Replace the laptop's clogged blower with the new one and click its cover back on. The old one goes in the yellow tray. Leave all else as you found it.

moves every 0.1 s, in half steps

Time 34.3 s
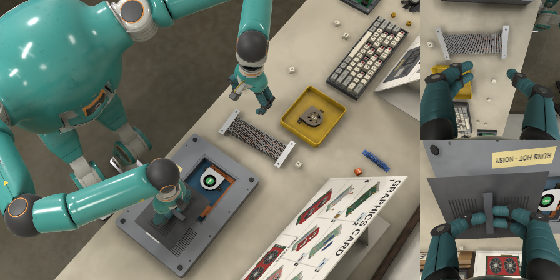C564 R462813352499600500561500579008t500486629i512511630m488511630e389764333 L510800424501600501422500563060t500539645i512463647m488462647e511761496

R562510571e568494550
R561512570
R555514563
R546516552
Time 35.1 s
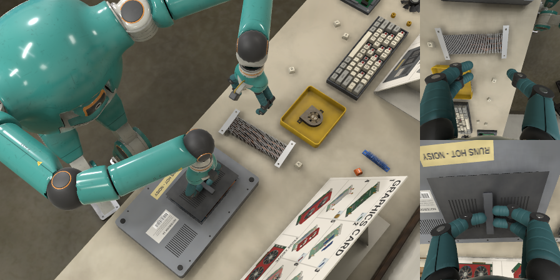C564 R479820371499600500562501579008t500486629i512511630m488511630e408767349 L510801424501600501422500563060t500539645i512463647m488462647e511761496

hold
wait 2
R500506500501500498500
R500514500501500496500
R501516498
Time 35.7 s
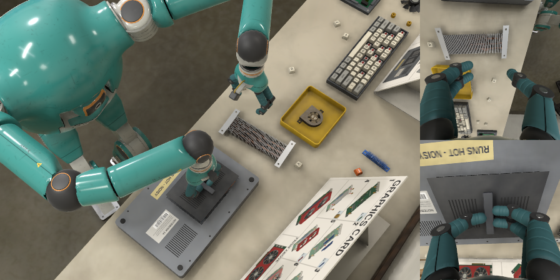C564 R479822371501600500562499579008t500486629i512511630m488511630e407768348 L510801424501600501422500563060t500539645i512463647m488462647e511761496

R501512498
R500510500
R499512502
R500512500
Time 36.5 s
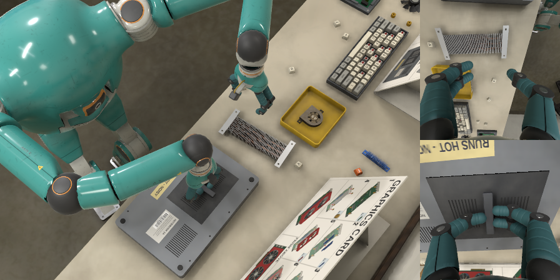C564 R479826371502600500562499579008t500486629i512511630m488511630e407770348 L510800424501600501422500563060t500539645i512463647m488462647e511761496

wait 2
R500510500
R500512500
R500516500
R500520500
R500522500
R500526500t500519486i500484490m500483489
hold
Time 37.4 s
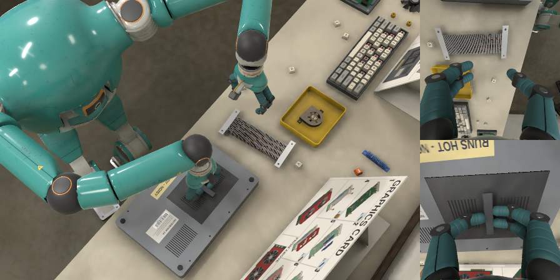C564 R479827371502600500562499579009t500485628i512511629m488511630e407771348 L510800424501600501422500563060t500539645i512463647m488462647e511761496

hold
hold
R500510500t500511494i500492496m500491496
R500500500t500500501i500499500m500499500
R500498500t500498500i500501500m500501500
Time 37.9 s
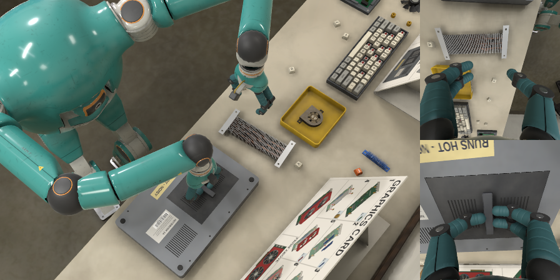C564 R479827371501600500562499579010t500484629i512512629m488511630e407771348 L510801424501600501422500563060t500539645i512463647m488462647e511761496

Rt500497500i500503500m500503500e502494501
Rt500496500i500504500m500504500
R498496499t500492500i500509500m500510500
R500482500t500485502i500517501m500517501
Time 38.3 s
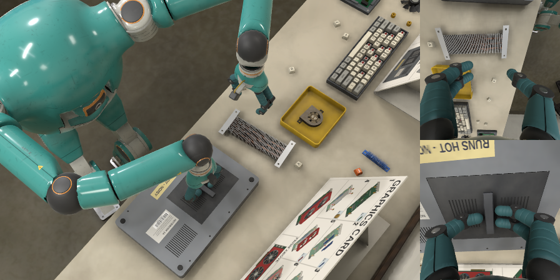C564 R478826371501600500562499579023t500478629i512518630m488518630e407770348 L510800424501600501422500563060t500539645i512463647m488462647e512761496

R500466500t500488502
R494448501
R484436498
R464432495e471456481
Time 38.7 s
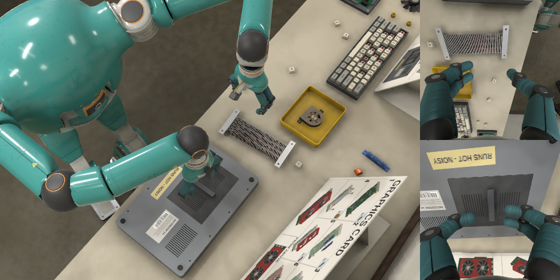C564 R476814371502600500562499579045t500468630i512530630m488530631e406765347 L510800424501600501422500563060t500539645i512463647m488462647e512761496

R446434492t500500499 Le499496502
R442438492
R445444494502500501500
R455462494
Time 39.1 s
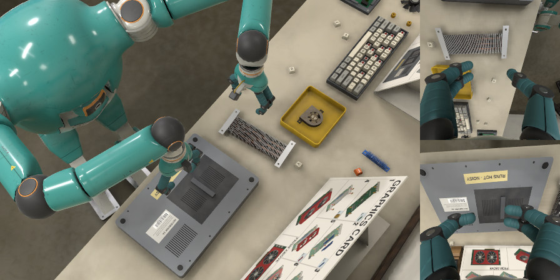C564 R464801369502600500561499579045t500468629i512530630m488530631e397756341 L510800424501600501422500563060t500539645i512463647m488462647e511761496

R468468496
R481482499
hold
hold
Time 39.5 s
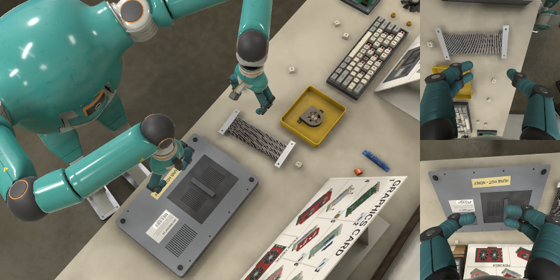C564 R460798368502600500561499579045t500468629i512530630m488530631e393754339 L510800424501600501422500563060t500539645i512463647m488462647e511761496

hold
hold
hold
hold
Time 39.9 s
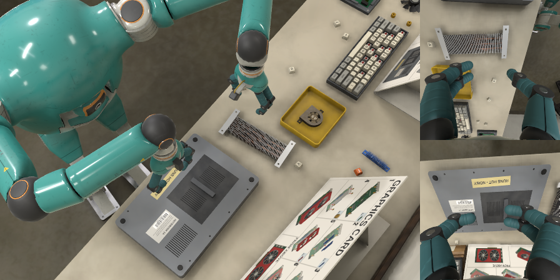C564 R461798368501600500561499579045t500468629i512530630m488530631e393754339 L510800424501600501422500563060t500539645i512463647m488462647e511761496

hold
hold
hold
hold
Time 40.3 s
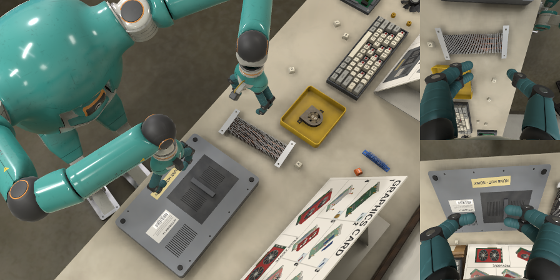C564 R461798368501600500561499579045t500468629i512530630m488530631e394754339 L510800424501600501422500563060t500539645i512463647m488462647e511761496

done
